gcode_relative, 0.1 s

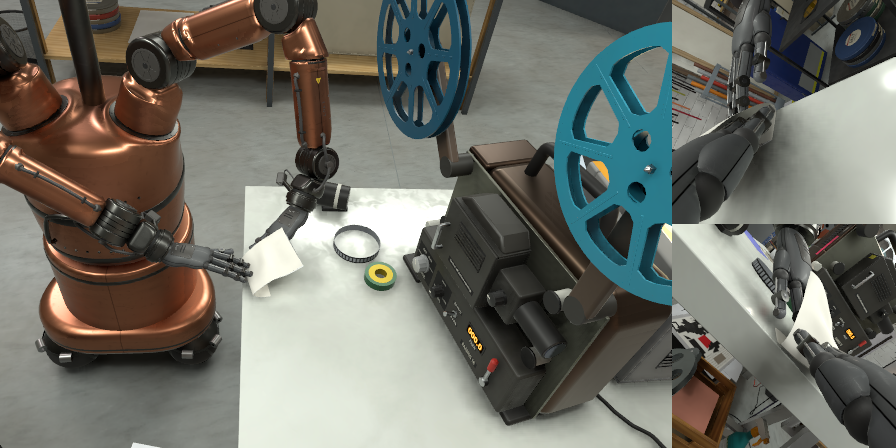R 419 288 738, 7 33 -94, 17 93 34, 24, tips 47 87 62, 22 120 81, 3 129 86, -15 122 82. L 362 427 743, 16 4 -99, -76 64 -10, 24, tips 47 -87 63, 22 -120 81, 4 -129 86, -15 -121 82. Camera 1138 372 1579, -72 15 -68, 10 99 11

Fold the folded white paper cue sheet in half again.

T1 G91 G1 X0.4 Y-4.8 Z-0.5 A0.0 B0.0 C0.0 S23.6
T2 G91 G1 X0.0 Y0.0 Z0.0 A0.0 B0.0 C0.0 S9.3
